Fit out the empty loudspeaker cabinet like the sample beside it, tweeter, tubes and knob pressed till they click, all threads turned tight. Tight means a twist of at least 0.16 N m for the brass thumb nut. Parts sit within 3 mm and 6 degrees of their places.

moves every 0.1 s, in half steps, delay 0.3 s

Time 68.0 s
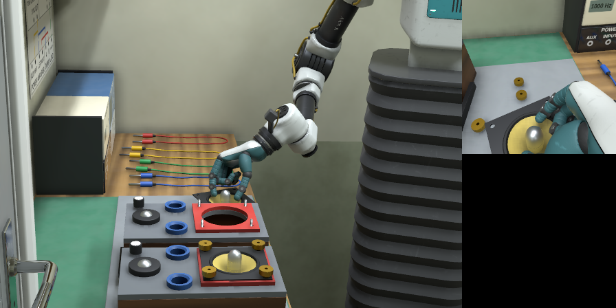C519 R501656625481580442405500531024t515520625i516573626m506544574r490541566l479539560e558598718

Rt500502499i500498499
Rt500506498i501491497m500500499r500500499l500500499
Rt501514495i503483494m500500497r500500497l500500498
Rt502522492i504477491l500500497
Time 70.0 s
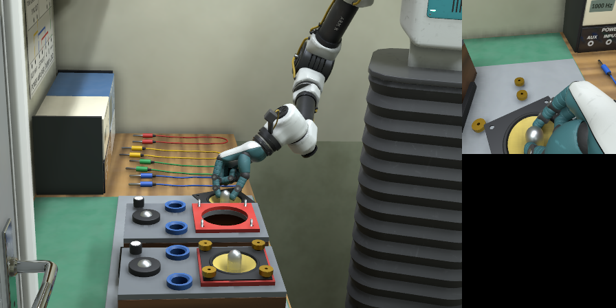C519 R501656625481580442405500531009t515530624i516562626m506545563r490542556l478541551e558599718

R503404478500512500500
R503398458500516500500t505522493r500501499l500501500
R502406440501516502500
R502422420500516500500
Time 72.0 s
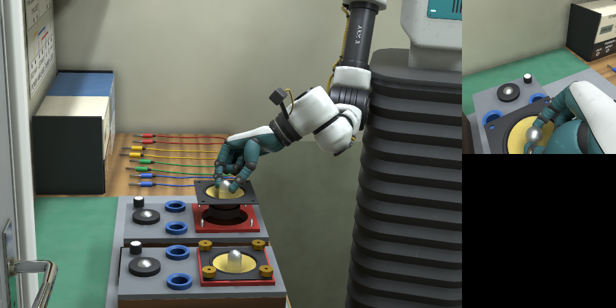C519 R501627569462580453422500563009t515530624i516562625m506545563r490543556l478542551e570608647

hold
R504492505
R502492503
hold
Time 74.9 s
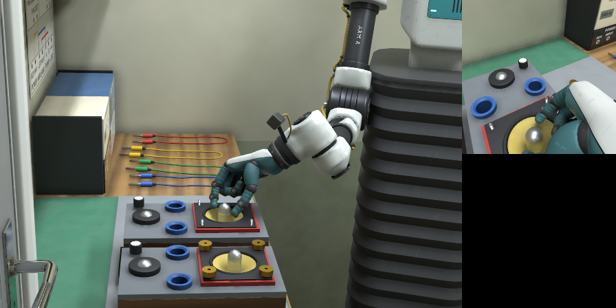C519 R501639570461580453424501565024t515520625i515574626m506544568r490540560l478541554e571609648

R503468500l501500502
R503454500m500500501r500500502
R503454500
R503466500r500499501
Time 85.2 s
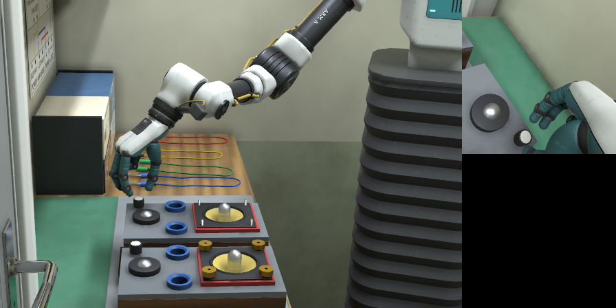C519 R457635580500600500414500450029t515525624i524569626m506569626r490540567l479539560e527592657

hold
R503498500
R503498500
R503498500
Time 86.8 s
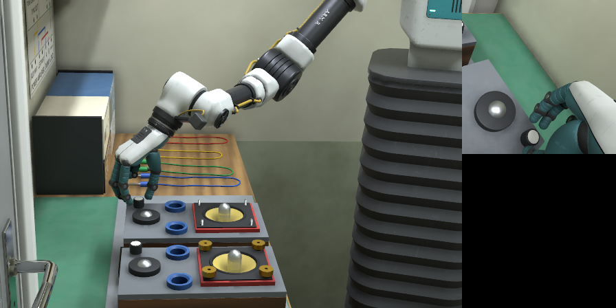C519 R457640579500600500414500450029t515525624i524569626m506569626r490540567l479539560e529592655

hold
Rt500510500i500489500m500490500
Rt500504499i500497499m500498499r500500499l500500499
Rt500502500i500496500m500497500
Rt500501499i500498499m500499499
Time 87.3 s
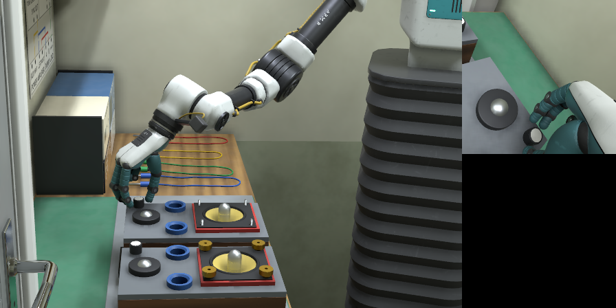C519 R457641579500600500414500450029t515525624i524569626m506569626r490540567l479539560e529593655

Rt501508498i499494499m500494499
Rt501514497i499491498m500492498r500500497l501500498
Rt501516496i499492498m500492498
Rr500500497l501500497
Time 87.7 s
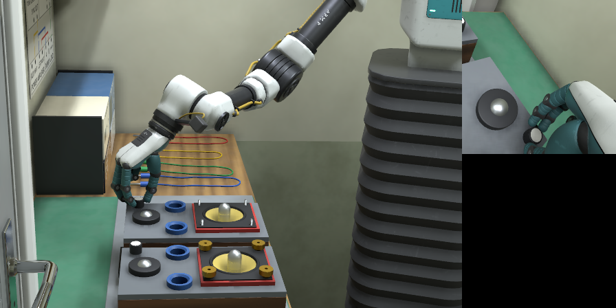C519 R457641579500600500414500450018t515529624i524562625m506564625r490540566l478539559e529593655

R500494500t501515495i499493497r500500497
R500490500m499494497l501500498
R500488500i498493498r500500497l500500498
Rl500500498
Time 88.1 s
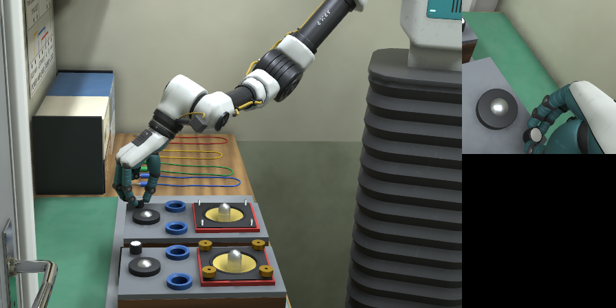C519 R457641579500600500414500450013t515531624i524559625m507560625r490540562l479540556e529593655

Rr500501497l500500498
hold
Rm500495498r500501498l500501498
Rt501510498i499496499m500497499l500500499
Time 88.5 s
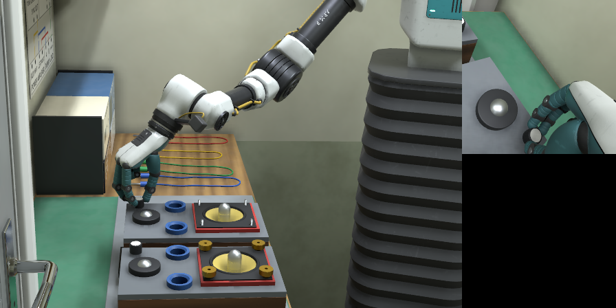C519 R457641579500600500414500450013t515531624i523559625m506559625r490540559l479540554e529593655

Rt500502500i500499500m500499500r500500501l500500501
Rt500498500i500502500m500502500
R503490500t500497500i500504500m500504500r500499501
Rt500494499i500509500m500508500r500499502l500500501
Rt500494499l501499502
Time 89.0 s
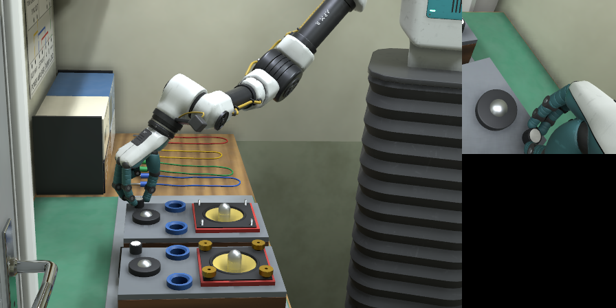C519 R457640579500600500414500450016t515529625i523560626m506560625r490540559l478540553e529592655

Rt500497500m500505500r500500502l501498503
Rr500501504
R504490499m500502501l500500502
R505470494m500501500r500501503l500500502
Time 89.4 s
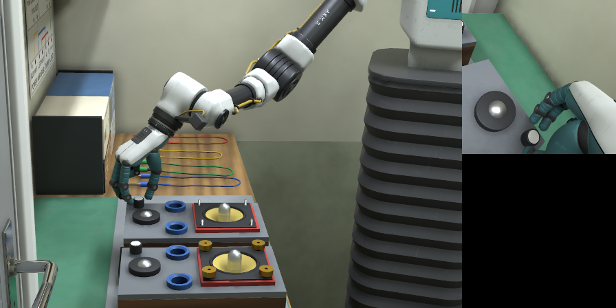C519 R457639579500600500414500450029t515524624i523568626m506567625r490539560l479539555e529592655

R512458476500502500500r500500502
R524472446498506501500r500500502l500500502
R532494430500506503500
R526514445500504503500l500501501
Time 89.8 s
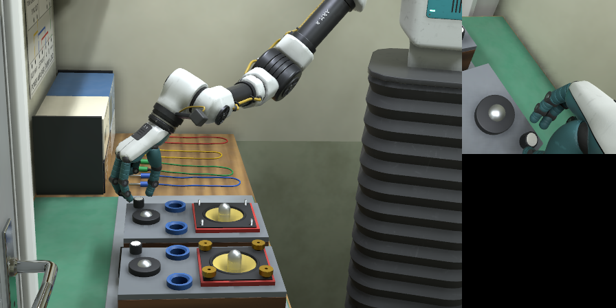C519 R457636577500600500414500450030t515524624i523569626m506569625r490540564l479538558e529592655

R515524471
R507526492
R502524503
R502520506
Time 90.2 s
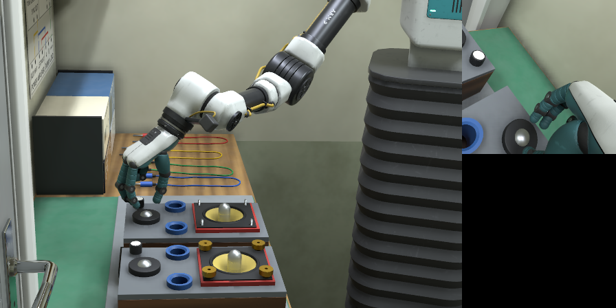C519 R463637565499600499412498453030t515524624i523569626m506569625r490540566l479539559e535591641

R505524506
R506532505t500501500
R506538505i500501500
hold
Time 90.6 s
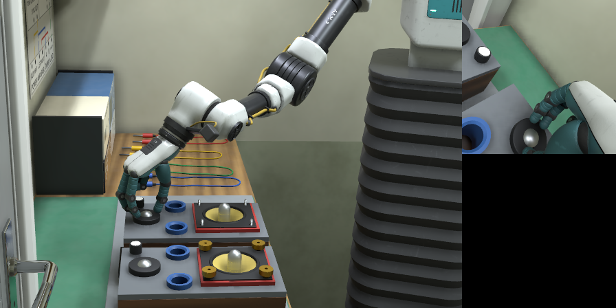C519 R463640565498600498412497453030t515523624i523569625m506569625r490540566l479539559e536591640

R502538506502502499500t501496501i500503500m501503501
Rt502495501i500503500
Ri500504500m500503500
Rt502496501i500501500m500503500
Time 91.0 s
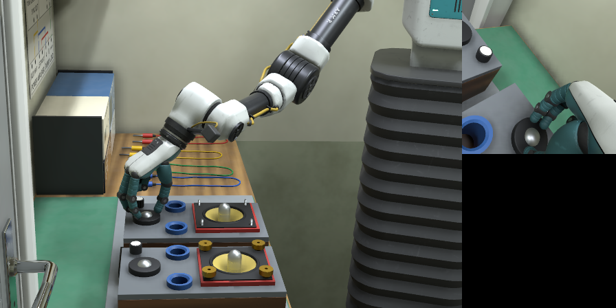C519 R463640565498600498412498453030t514524624i523570625m506570625r490540566l479539559e536590639

R505530506t502496502m500504501
R505512506
R505494504
R504478502t502495501
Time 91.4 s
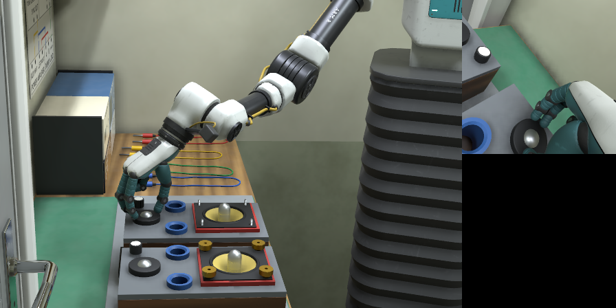C519 R463640565499600498412498453035t514523623i523573625m506572625r490540566l479539559e535590639

R503466500t500499500m500501500
Rt499501499m500499499
Rt499502499
Rm500499500
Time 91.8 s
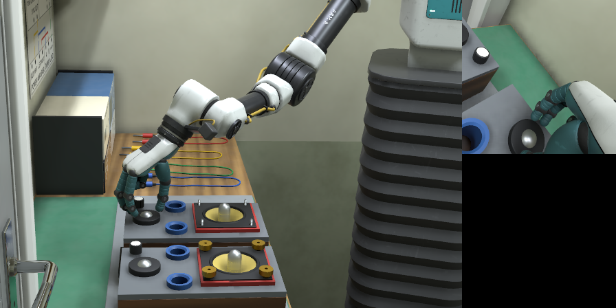C519 R462637565499600499411499453039t516519625i523572625m506574626r490540566l479539559e535591641

hold
R506494498t499505500i500495500m500495500
R515492493
R523490487i500495500m500495500
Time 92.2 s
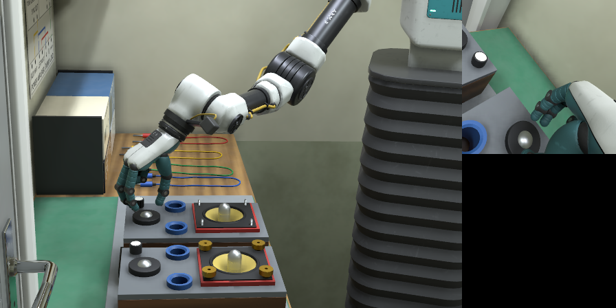C519 R463636565498600499411498453037t516521624i523572625m506573625r490540566l479539559e535591641

R527490486t500504500i500494500m500495500
R531490484t500504500i500495500m500495500
R537494479t500504500i500494500m500495500
R539494475500502503500t500504500i500494500m500495500
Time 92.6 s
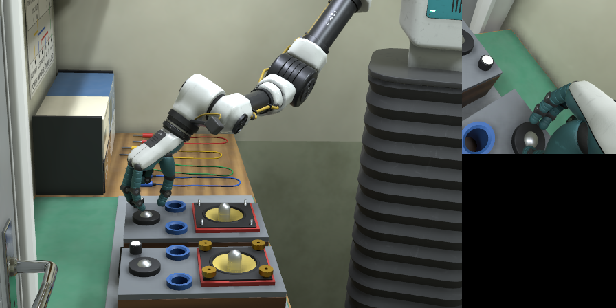C519 R466635563498600499411498453027t515525624i523567626m506568625r490540566l479539559e536592640

R542496473t500504500i500494500m500495500
R537498476t500504500i500495500m500495500
R526504485t500504500m500495500
R517508492t500505500
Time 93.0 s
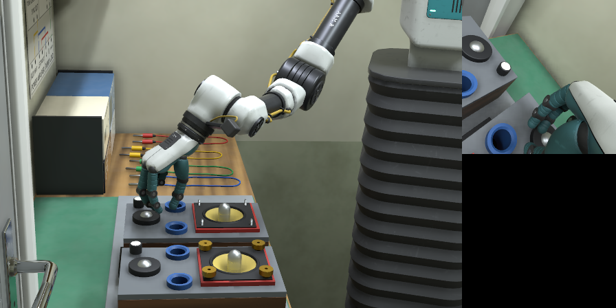C519 R474635557497600499411497454014t515531624i524559626m506561625r490540566l479539559e542593636

R512512496t500505500
R510514497498500501500t500504499i500498499m500498499
R507520499t500502500i500500499m499500500
R507524502m500501500
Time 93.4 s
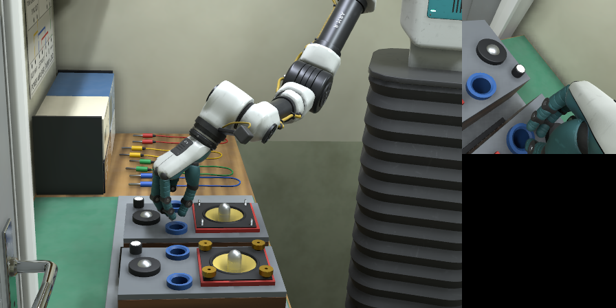C519 R478637555497600499411497454005t515536624i523556626m506556625r490540566l479539559e545594634

R505524504i500501500m500501500
R504526505
R505536506m500502502
R508540507t500497501i501503502m500503503
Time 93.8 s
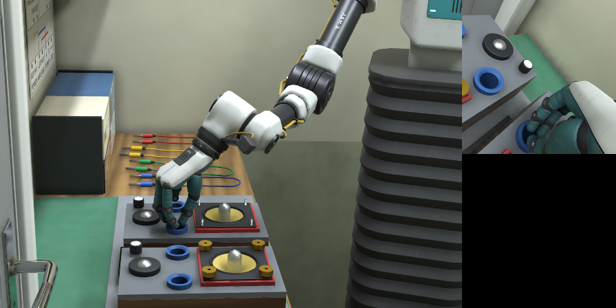C519 R479641554496600498411496454000t515539624i523555624m506554624r490540566l479539559e546595634

R509540508m501505504
Rt500492501i502509503m501509505
Rt500491501i502511503m501511505
Rt500490501i502513502m500512505
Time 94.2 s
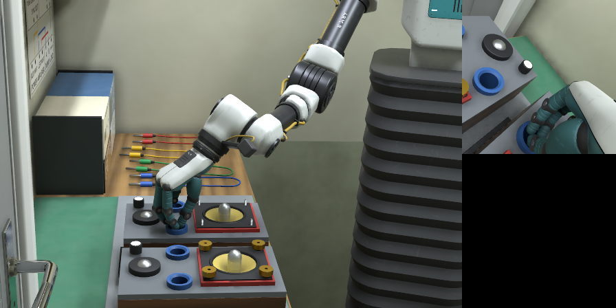C519 R478642554494600496411493454000t515540624i523552624m506552622r490540566l479539559e546594634

Rt500489502i502514503m500514506
R508532507t500488502i502515503m500515507
R506520505t500486503i503516504m501516508
R505504504t500484504i503516504m501516508
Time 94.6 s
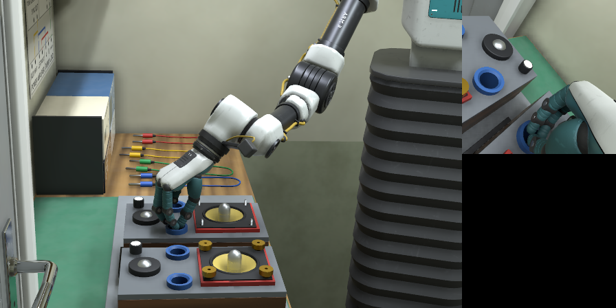C519 R478642554494600496411493454000t515541622i523553623m506553622r490540566l479539559e546595634

R501490502t500485503i502514503m501514506
R500480500t500498501i500501501m500503502r500500499l500500499
R500472500t501508498i499494499m500496498r500500497l501500497
R503472500t502520494i498486496m499488494
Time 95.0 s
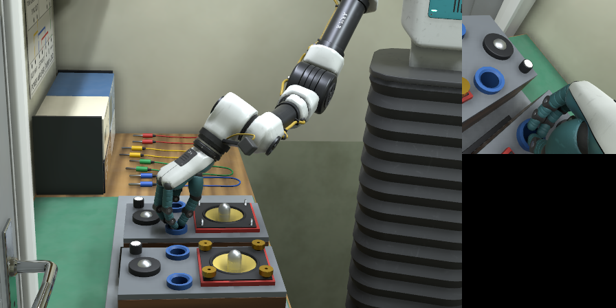C519 R479641555496600498411496454005t515538623i524560625m506558625r490540566l479539559e546595635

Rt500498501i500499500m500499499r500500501l500500501
R504490502l500500502
hold
Rl500500501
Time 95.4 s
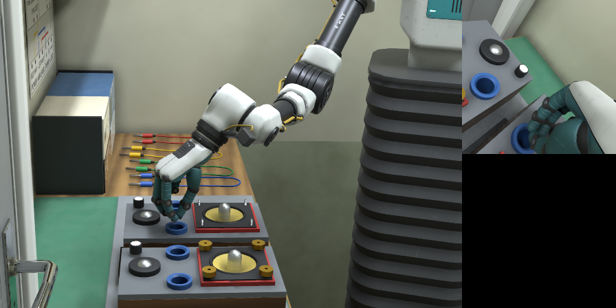C519 R478637554497600498411496454000t516545621i523555624m506554623r490540563l479539557e545594635

R501498502t500501500i500499500
R501500502t501508498i500496499m500497499r500500499l500500499
R503502500t500502500i500498500m500499500r499500500l501500500
R503502500t501508497i499496498m500496498r500500499l500500499
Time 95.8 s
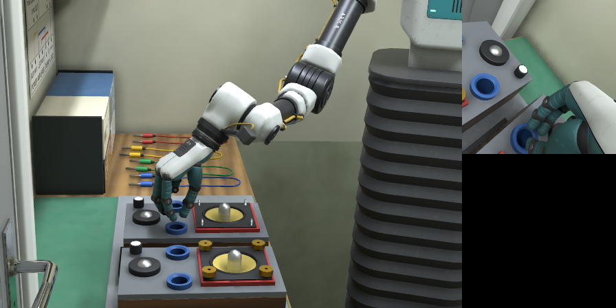C519 R478637554497600498411496454008t515536624i523559626m506559625r490540566l479539559e545594635

R503506500t499498500i501500500m500501500r500500501l500500501
R502514503t500506498i500496499m500497499r500500499l500500499
R504518505t501512496i499494498m499494498r500500497l501500498
R504520505t502516494i498492497m499492497
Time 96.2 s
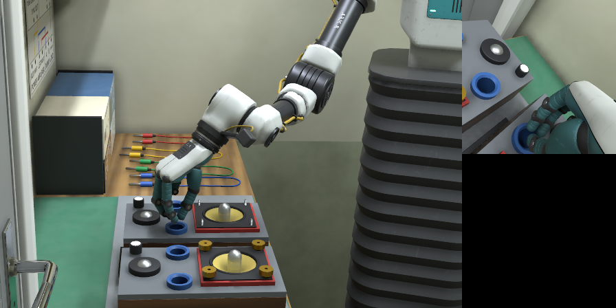C519 R478638554497600498411496454000t516542623i523555624m506556624r490540565l479539559e546594634

R504520502t500494503i500502501m500502502r500500502l500500502
R505520504r500500502l500500502
R505528506m501505503
R505536506t500495501i501504502m501506504r500500501l500500501
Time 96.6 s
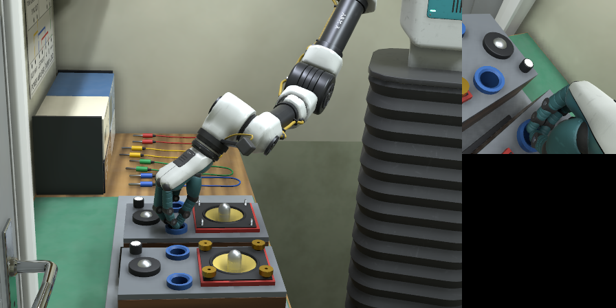C519 R478642554497600498411496454000t515546622i523553624m506552622r490540563l479539557e546595635

R505542506t500494501i501505502m501507504
Rt500493501i502506502m501508505
Rt500489502i502511502m501513505
Rt500488502i502513503m500515506
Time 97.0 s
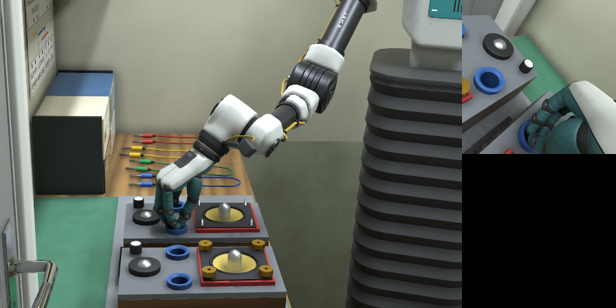C519 R478642554495600496411494454000t515542623i522551624m506551622r490540566l479539560e546594634

Rt500486502i503515503m500518506
R506538508t500485503i503516504m500519507
R505532506t500483504i503518505m500520508
R504518505t501481504i504519505m500522508
R501502504t501479505i504520505m500523509
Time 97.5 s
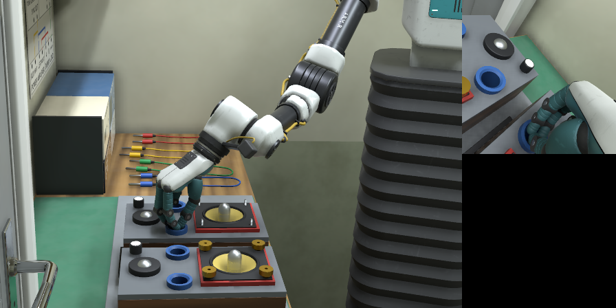C519 R479643554495600496411494454000t515542622i522551622m506551621r490540566l479539560e546594634

R498486501t501477505i504520504m500523508
R497474500t501476505i504520504m500523507
R500470500t500478504i504516503
R503474500t500505499i499495499m500495498
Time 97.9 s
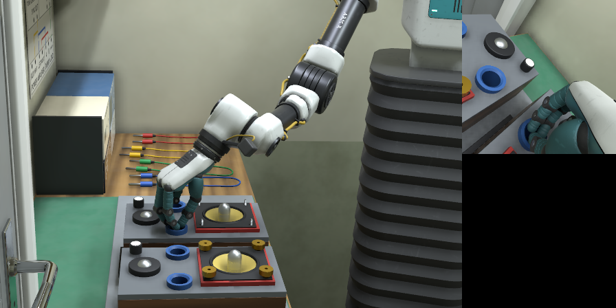C519 R479641554497600498411496454004t516539623i523559625m506558625r490540566l479539560e546595634

R504480502t500524495i497483496m500479493r500500498l500501498
Rt499514498i497488498m500486496r499500500l501500500
Rt500509498i498494499m500494497
Rt501509497i499495499m500497498r500501498l500500498
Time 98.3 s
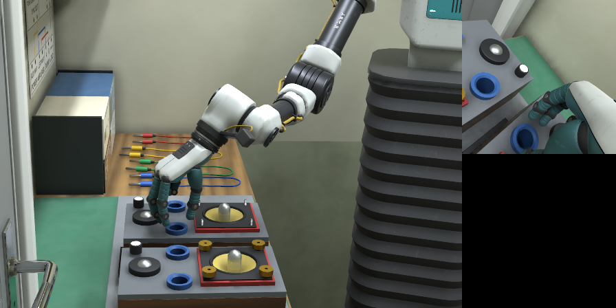C519 R478637554497600498411496454022t516529625i525566626m506566627r490540566l479539560e545594634

R502494509t500501501i500496500m500496500r500500501l500500501
R500490526t499496501i501500500m500501501r500500501l500500501
R498488550t500499500i500499500m500499500r500500501l500500501
R497486571t500499500i499500500m501500500
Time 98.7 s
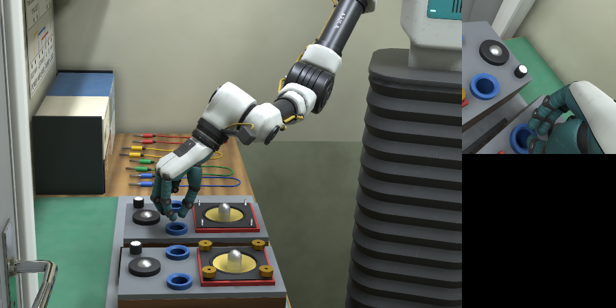C519 R478636555497600498411496454000t516542622i523557625m506557624r490540564l479539558e545594635

R495488585t501509498i499495499m500495499r500500498l500500498
R495496585t501515495i499493498m499493497r500500497l501500497
R496504574t502518493i499491497m499491496r500500497
R500514548t499495502i501502501m500501501r500500502l501500501
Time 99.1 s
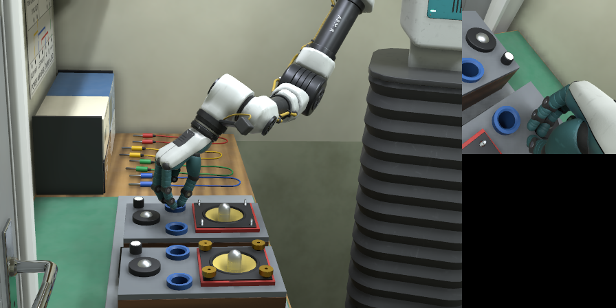C519 R477634568497600498411496454002t516540623i523556625m507557625r490540565l478539559e541599650

R502522522t499492503m501503502r500500502l500500502
R502524506
R504524502m500502501r500500501l500500501
R504522502
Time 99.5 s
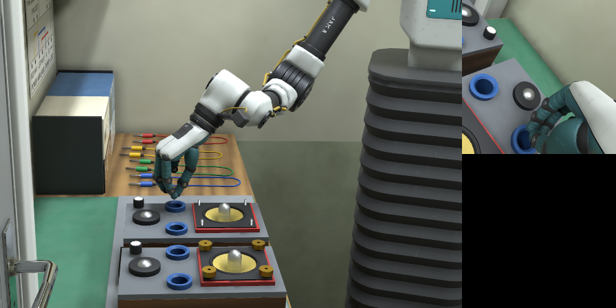C519 R476638579497600498411496454000t515542623i524555625m506554624r490540565l479539558e538601662

R504520502
R505526504
R506534505t500498500
R506540505
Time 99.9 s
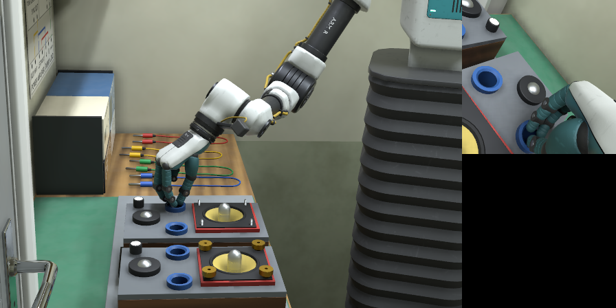C519 R476641579496600497411495454000t515539624i523554625m506555624r490540566l479539559e539601662

R508544507t500496501i501505502m500504503
Rt500495501
Rt501491502i502511503m500511505
Rt501489502i502513503m500512505
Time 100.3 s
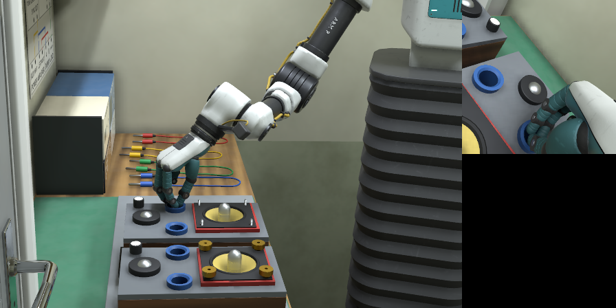C519 R476642579494600496411493454000t515541623i523551623m506552622r490540566l479539559e539602662

Rt501488502i502514503m500513505
Rt501486502i503516504m500515506
R505534506t501484503i503516504m500516507
R504520505t501483504i504518505m501517508
R502504503i503517505m501515507
R500488503t501496502i501506502m500505503r500500499l500500499
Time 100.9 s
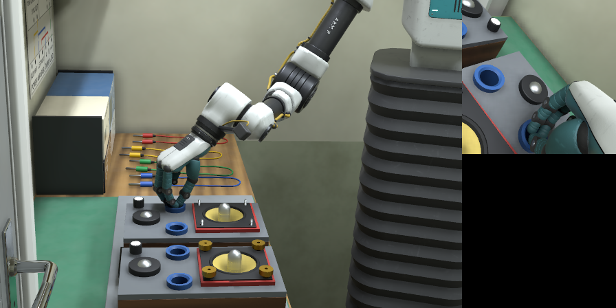C519 R476642579494600496411493454000t515542621i522553623m506553622r490540566l479539559e539602662

R497474500t501504499i500499500m500499500r500500497l501500497
R500470500t500508498
R503468498t499496501i501500500m500502500r500500501l500500501
Ri501503501m500504501l500500502
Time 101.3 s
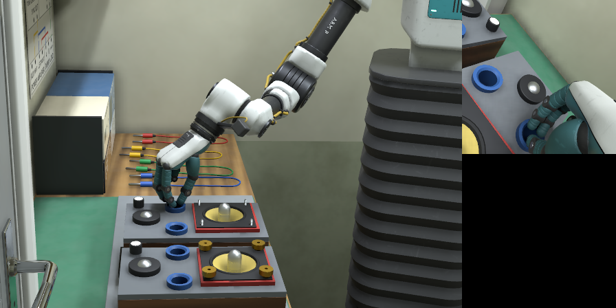C519 R476641580497600498411496454006t516538623i524560625m506558625r490540565l478539559e539601663

hold
Rl500500501
hold
hold
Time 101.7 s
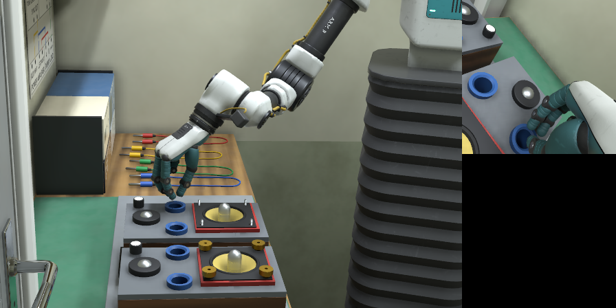C519 R476636579497600498411496454008t515536624i524558625m506559625r490540566l479539559e537600662

R492492519500496500500t500496500i500504500m500504500
R478486540502490499500t500490500i500510500m500510500
R461488558502484499500
R449496568502480499500
R447518572500476497500
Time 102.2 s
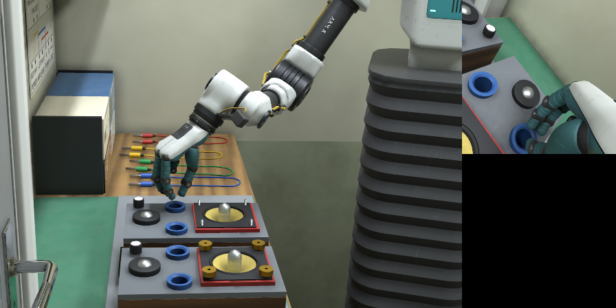C519 R475636580497600498412496453010t515534624i524559625m506560625r490540566l478539559e536600664

R455540573500476497500
R473558569502476499500
R490564566500478500500
R502568564502478499500
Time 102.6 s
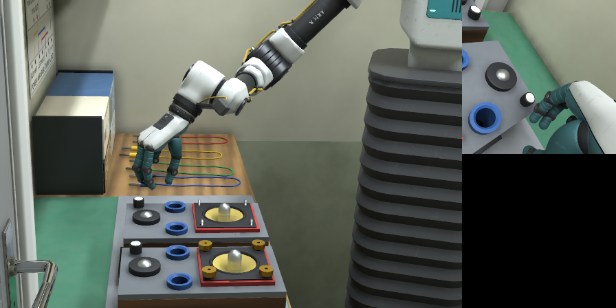C519 R464639596499600499421499439029t515525624i524569625m506569625r490540566l478539559e521588685

R508562557502480499500
R511552540500486500500
R507538522500494500500
R505518506
